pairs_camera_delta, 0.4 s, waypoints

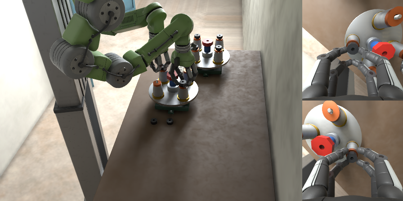R 133 -79 1374, 8 78 62, 81 31 -50, 19, tips 18 -17 146, 18 17 147, -18 17 147, -18 -17 147. L 34 -144 1476, 8 78 62, 61 46 -65, 20, tips 19 18 146, 18 -19 146, -18 -6 145, -18 4 146. Base. Camera 960, -8 -78 -63

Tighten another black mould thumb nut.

R: position x=-1 y=+1 z=+0 rotation rx=+0.3 ry=+3.1 rz=+2.5 grip=-6 thumb thumb_x=+0 thumb_y=+5 thumb_z=+0 index index_x=+0 index_y=-5 index_z=+0 middle middle_x=+0 middle_y=-5 middle_z=+0 ring ring_x=+0 ring_y=+5 ring_z=+0 | L: position x=+2 y=-1 z=+0 rotation rx=+0.0 ry=+0.0 rz=-0.1 grip=-14 thumb thumb_x=+0 thumb_y=-18 thumb_z=-7 index index_x=+1 index_y=+26 index_z=-11 middle middle_x=+0 middle_y=+23 middle_z=-13 ring ring_x=+0 ring_y=-25 ring_z=-14 | base forward=+0 left=+0 turn_left=+0.0
